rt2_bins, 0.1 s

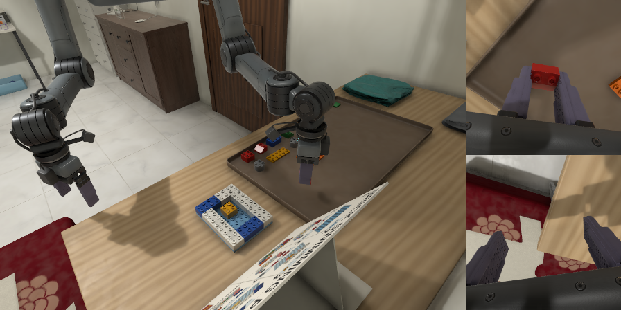R 483 -180 78, 0 0 -100, 50 87 -1, 94. L 512 414 78, 0 0 -100, -94 33 0, 30. Base. Camera 1018 210 560, -79 3 -61, 10 99 -7

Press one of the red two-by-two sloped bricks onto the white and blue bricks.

0 128 128 128 128 128 128 0 139 111 127 128 128 159 194 128 128 128
